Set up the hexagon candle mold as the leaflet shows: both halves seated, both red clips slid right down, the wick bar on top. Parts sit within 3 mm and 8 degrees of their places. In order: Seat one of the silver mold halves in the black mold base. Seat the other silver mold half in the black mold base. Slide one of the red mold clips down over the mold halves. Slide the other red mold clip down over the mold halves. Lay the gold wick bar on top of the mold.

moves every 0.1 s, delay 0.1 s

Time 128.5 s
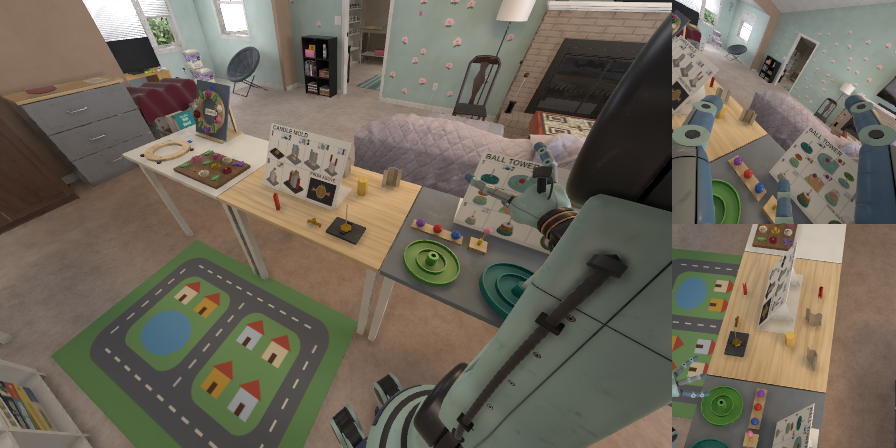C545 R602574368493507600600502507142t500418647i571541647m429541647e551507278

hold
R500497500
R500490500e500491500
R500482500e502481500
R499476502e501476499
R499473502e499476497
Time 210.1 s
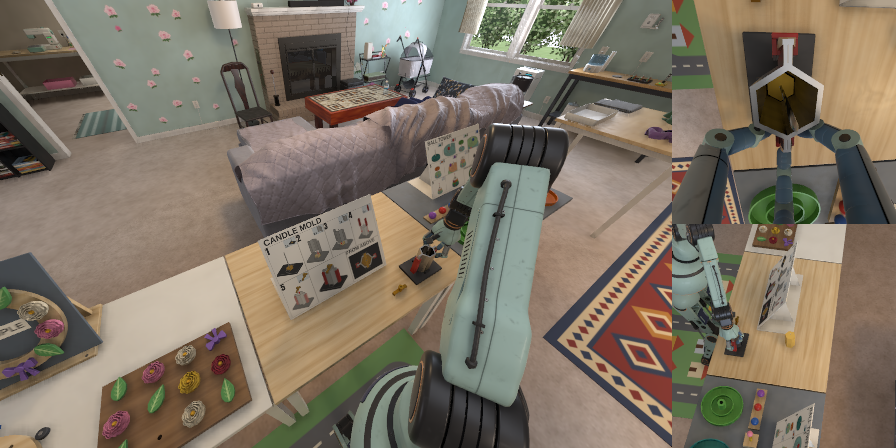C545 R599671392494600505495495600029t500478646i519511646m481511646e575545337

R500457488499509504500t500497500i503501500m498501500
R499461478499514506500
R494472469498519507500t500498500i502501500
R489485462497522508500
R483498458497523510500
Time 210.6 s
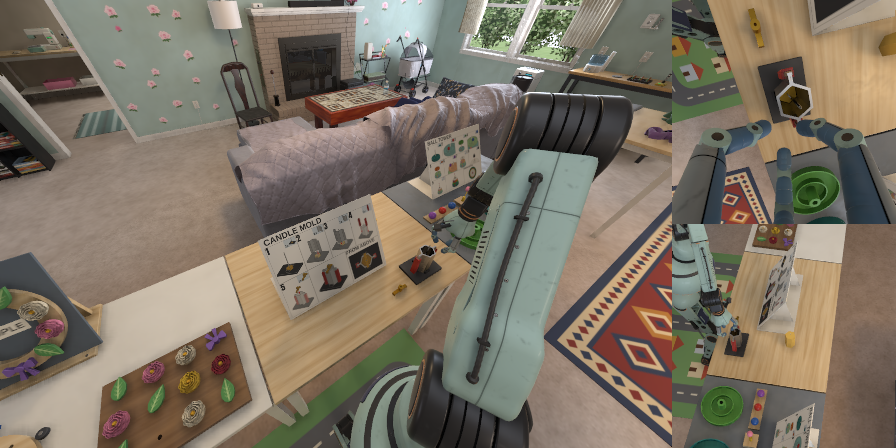C545 R597652381486599506521497598033t500475647i522512646m479512646e573531325

R478509460497523510500
R473518465497523509500
R469526471497523509500
R467531478498522509500
R467535486498520508500
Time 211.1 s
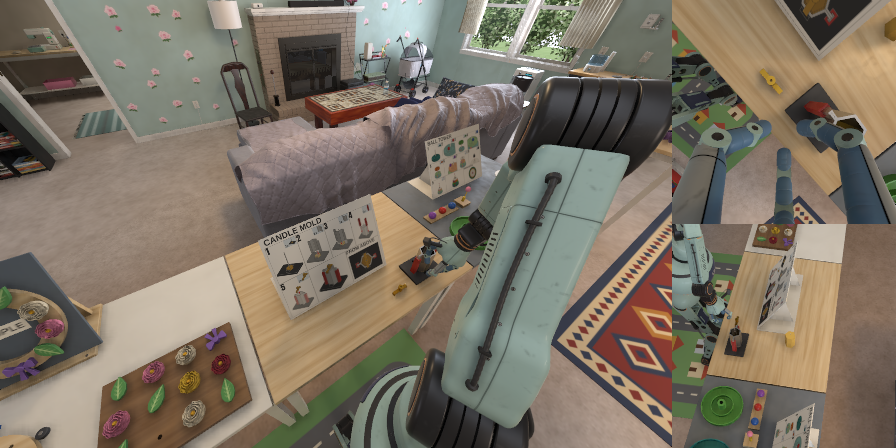C545 R580662361472595511564510576033t500475647i522513646m479512646e572526319

R471535492498518507500
R478533498498515506500
R486527501499510504500
R492519501500506502500
R497511500500503501500
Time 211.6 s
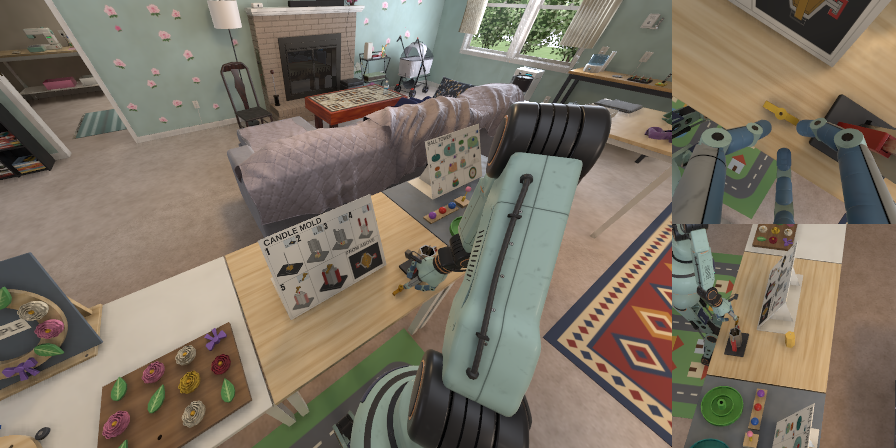C545 R569677359467593515579519559033t500475647i522513646m479512646e574535328

hold
hold
hold
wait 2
R494505502500499500500
R490511503500497500500
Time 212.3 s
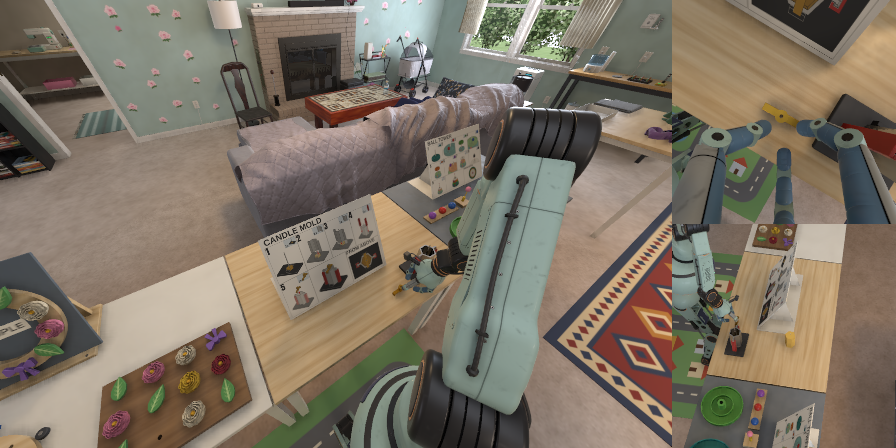C545 R569679359466593516580519557033t500475647i522513646m479512646e574537330

R489516503
R491517503
R494514503
R496509502
hold
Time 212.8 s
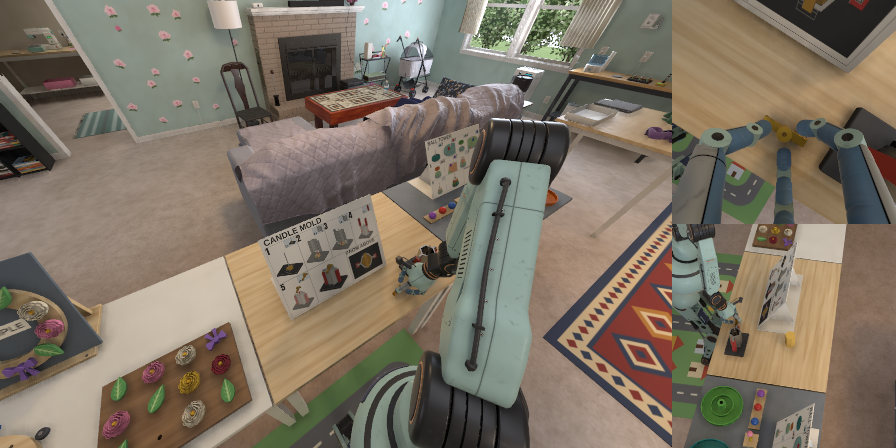C545 R564687361466593515578519559033t500475647i522513646m479512646e573543336

R500501500
hold
Rt500506500i495497500m504498500
Rt500512500i490494500m509495500
Rt500509500i492496500m507496500
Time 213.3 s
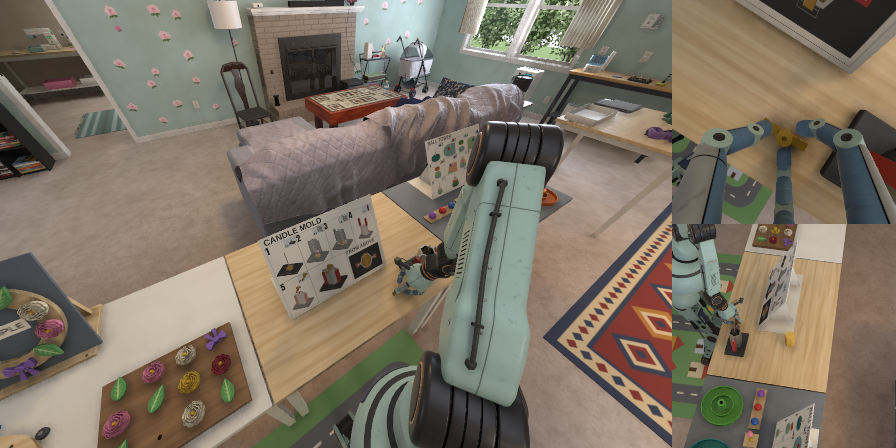C545 R564688361466593515578519559029t500478647i520511647m480511646e573544337

Rt500503498i495497498m505497498
Rt500505497i492495496m508495496
Rt500503498i496497497m505497498
Ri498498499m502499499
Ri497498499m503499499
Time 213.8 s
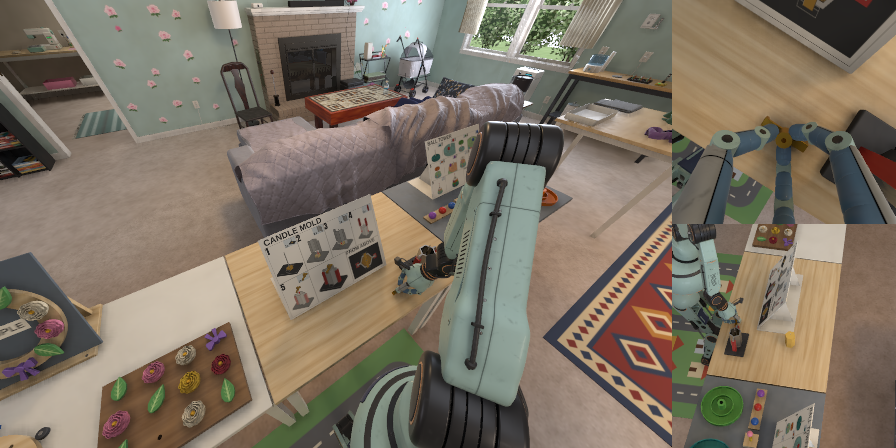C545 R564688361466593515578519559014t500484646i513508645m487507645e573544337

hold
Rt500503499
hold
R500498500500499500500t500504499i496497498
R500490500500498500500
R501480501500496500500m504498498
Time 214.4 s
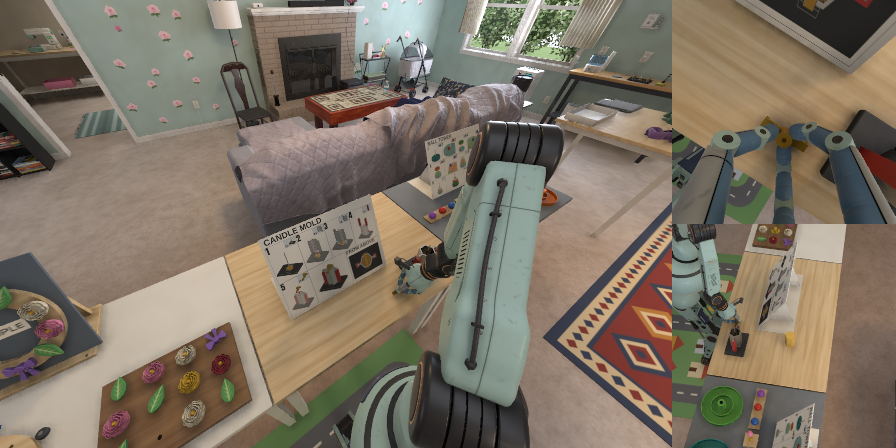C545 R564687361466593515578519560015t500485646i513508646m487507646e573544337

R502467503501491499500m504497498
R504456506501486499500t500504498i495496497m505497497
R508450510500481499500
R511451514499476498500
R516455518499473497500i495496497
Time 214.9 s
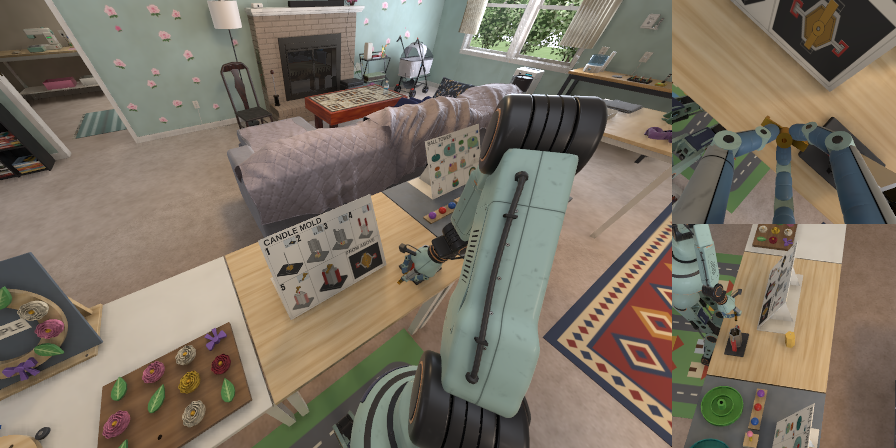C545 R566668363465593509564517575014t500485646i513508646m487507645e569530326

R519459521499471497500
R522466524499469497500
R523474526499467497500
R523483527499466497500
R522490526500466497500
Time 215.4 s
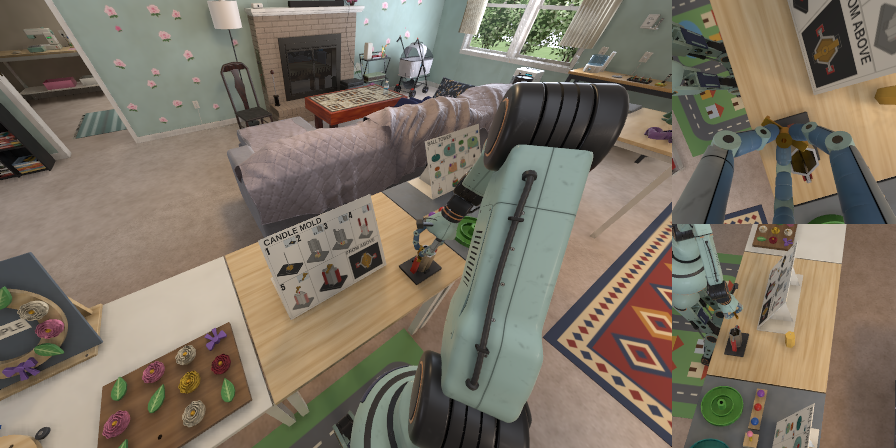C545 R577648374471595489515515598014t500485646i513507645m487507645e567528324

R521497524500466497500
R519503522500467496500
R514508517500470496500
R509512511500475497500
R505512506500483498500
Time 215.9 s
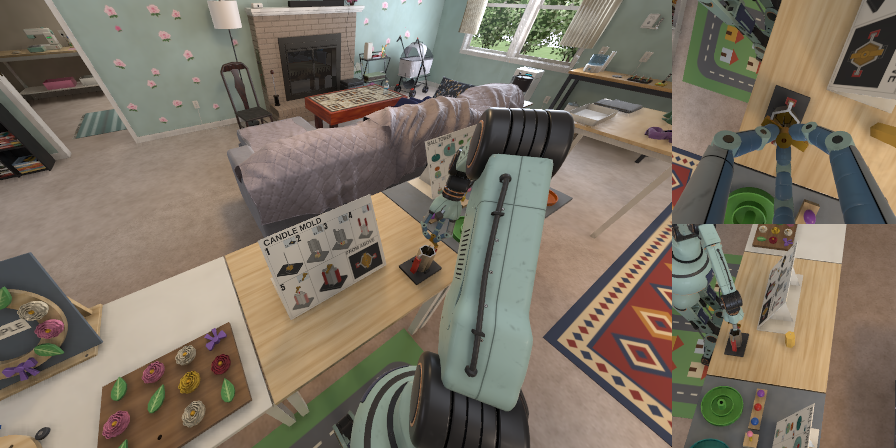C545 R588647386487596475455517588014t500485646i513507645m487507645e569539334

R502510503501490499500
R500506501501495499500
hold
hold
R500499499500501500500
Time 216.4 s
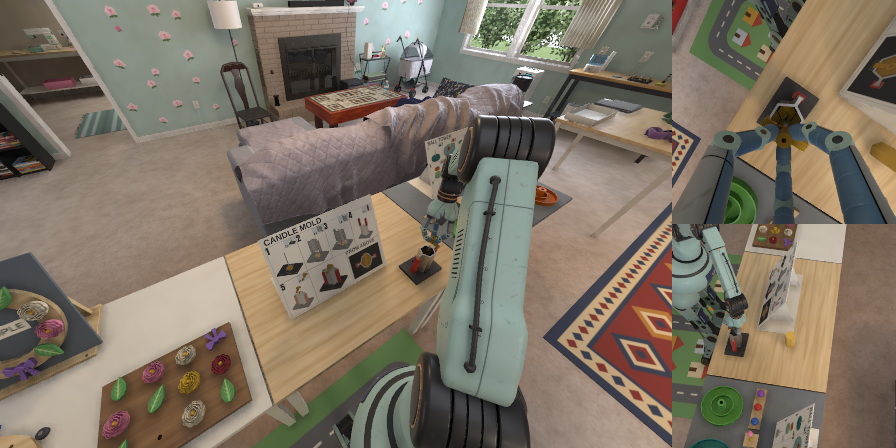C545 R590651388494596474440517578014t500485646i513507645m487507645e568541337

Rt500505498i496495498
R500500500
hold
hold
hold
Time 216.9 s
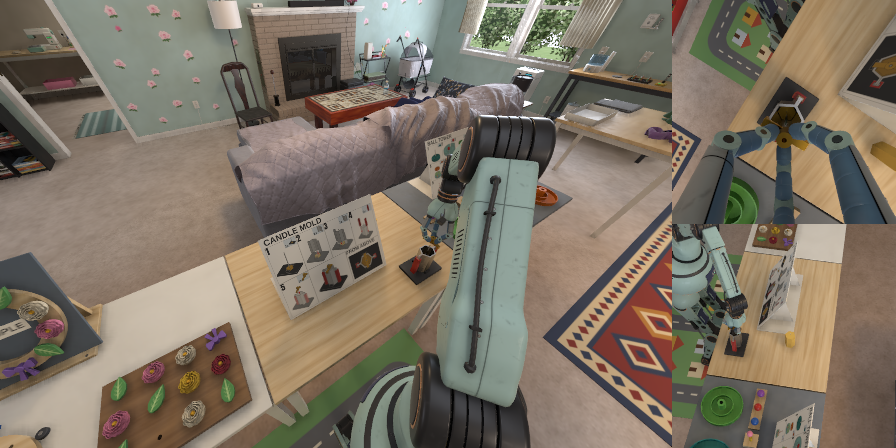C545 R590651388494596474440517578014t500485646i514507646m488507645e568541337

R499500499
R498500497
R498501496500501500500
R498502496501502500500i494496497m504497499
R499503498501502499500
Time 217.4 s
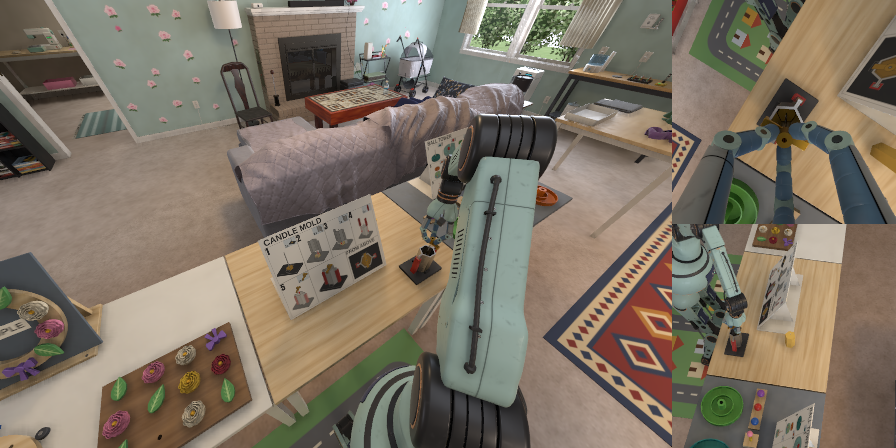C545 R589651387494596474441517579014t500485646i514507646m488507645e568541336

R500504499
R500505500
R500505500
R500505500
R500505500
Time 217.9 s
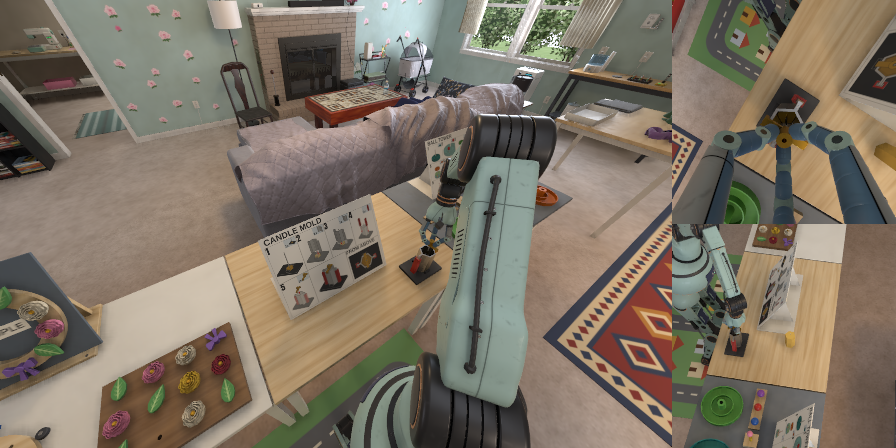C545 R589654386494597475442517580014t500485646i513507646m487507646e568541337

R500505500
R500505500
R500505500
R500504500
R500504500
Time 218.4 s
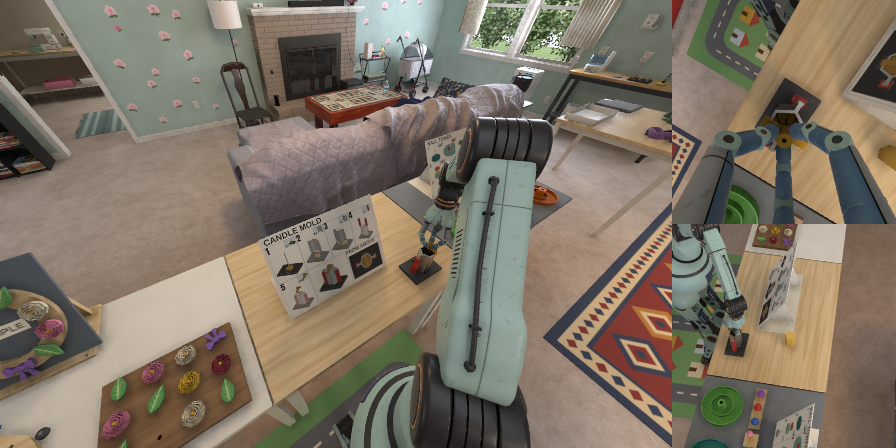C545 R589657386494597475442517580013t500485646i513507646m487507646e568542337

R500505500
R500505500
R500505500
R500505500
R500505500
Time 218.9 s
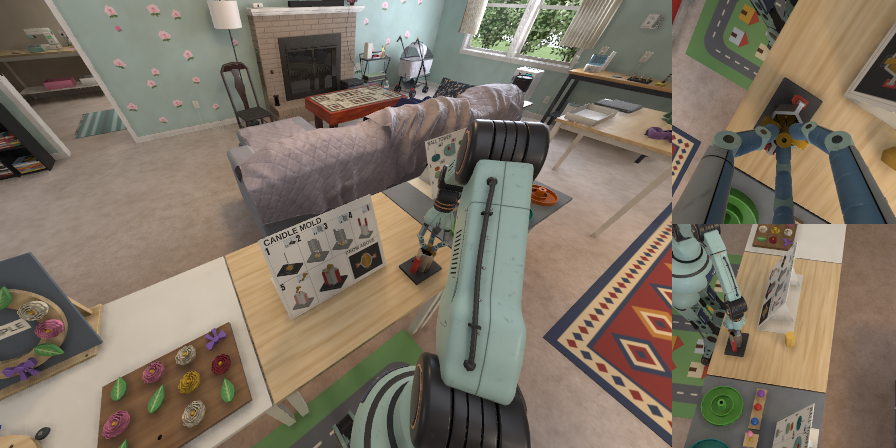C545 R589659386494597475442517580013t500485646i513507646m487507646e568544338

R500505500
R500505500
R500504500
R500500500
hold
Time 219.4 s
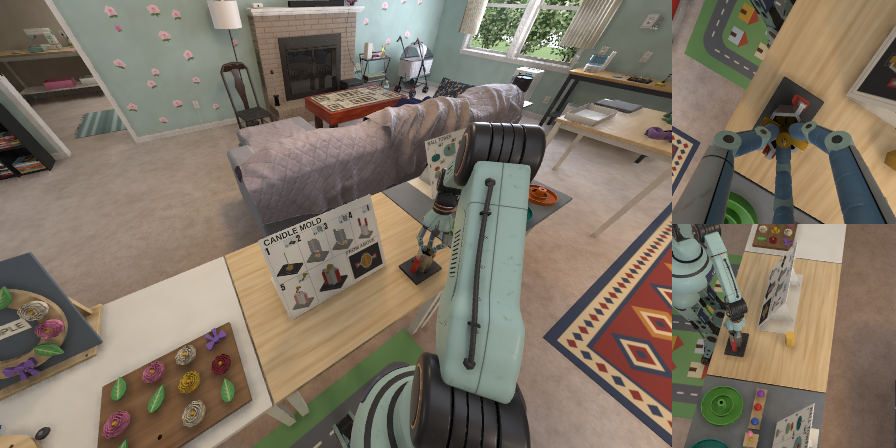C545 R589662386494597475442517580013t500485646i514507646m488506645e569545339

hold
R500500500
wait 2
Rt500504498i496496497m503499498
Rt500502499i498498499m501499499
Rt500499500i501500500m499500500
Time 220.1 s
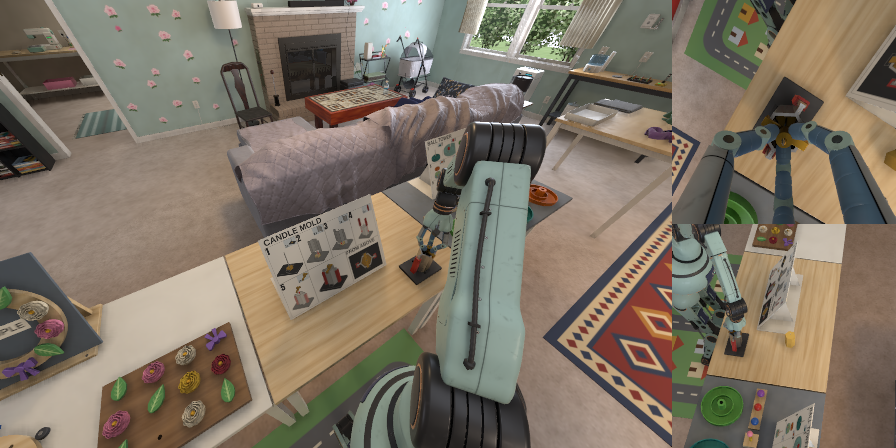C545 R589662386494597475442517580014t500485646i514507646m487506645e568545339

Rt500497500i502501500m498501500
Rt500497500i503502500m497502500
hold
hold
Rt500499500m498502501
Rt500498500
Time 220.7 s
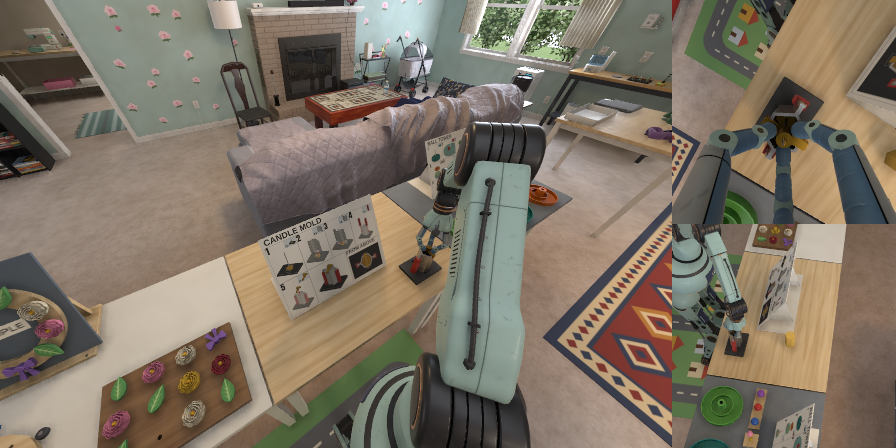C545 R589662386494597475442517580022t500481646i517509646m484509646e568545339

Ri501501501
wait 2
R500493500
R500485500t500496501i503502500m496503501
R505477499t500484501i513508500m485509501
R512472499t500483500i515509499m485509500
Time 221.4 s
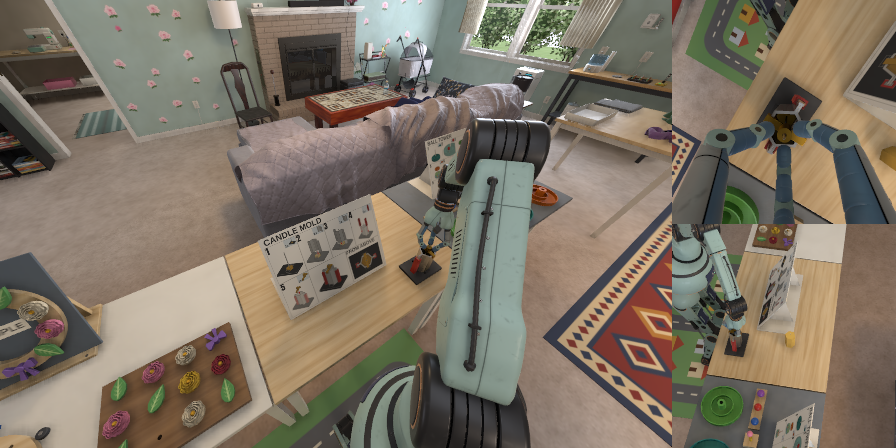C545 R590656386494597475442517580034t500474647i521512647m479512647e568542337

R525468499i512507500
R537468499
R545471499
R548477498
R547484498
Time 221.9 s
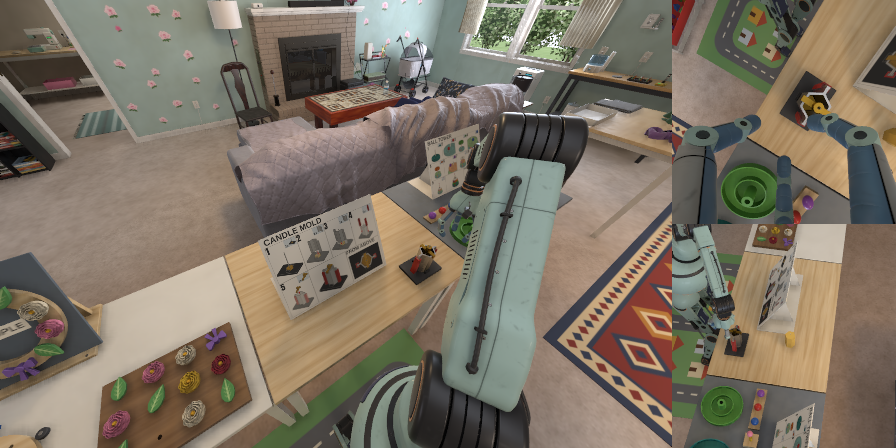C545 R607641386494597475443517580059t500462646i533519647m468519646e574539333

R542492499
R530501499
R516508500
R507510500
R503509500
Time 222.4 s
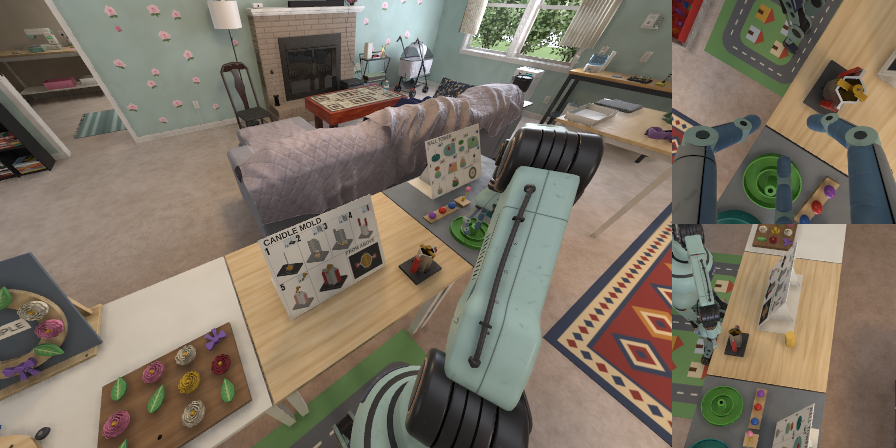C545 R624640385493597475443517580060t500462646i533519647m467519646e584545333

R501506500
hold
hold
hold
hold
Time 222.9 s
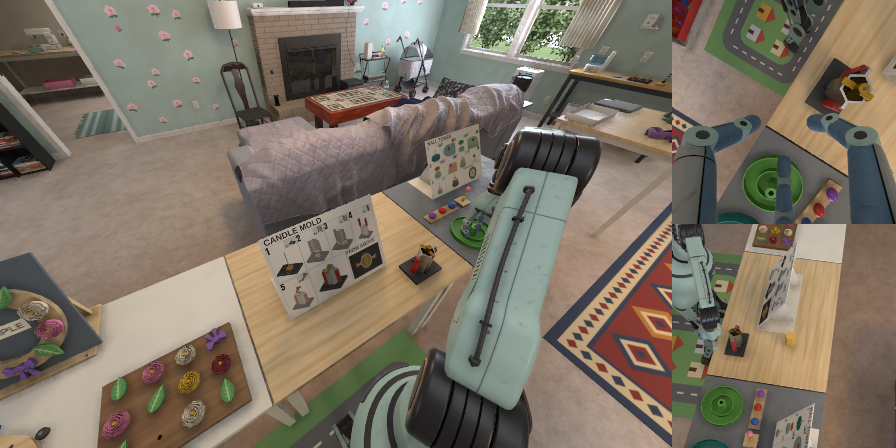C545 R624642385494597475443517580060t500462646i533519647m467519646e585546334

hold
hold
hold
hold
hold
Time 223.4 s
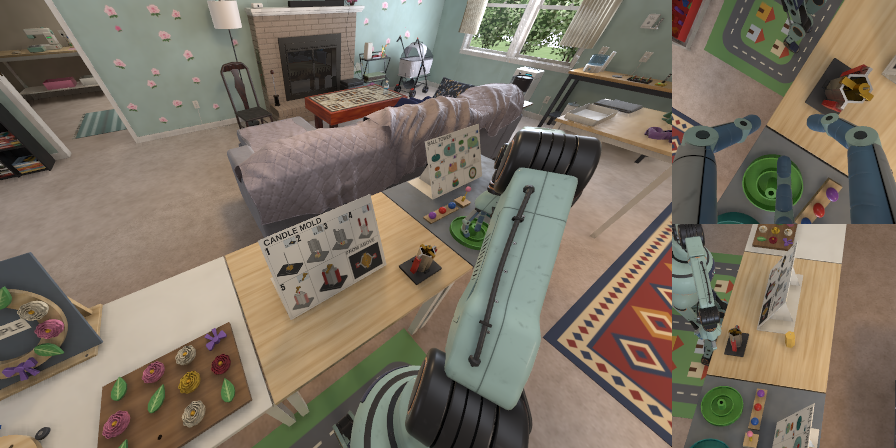C545 R624642385494597475443517580060t500462646i533519647m467519646e585546334

done
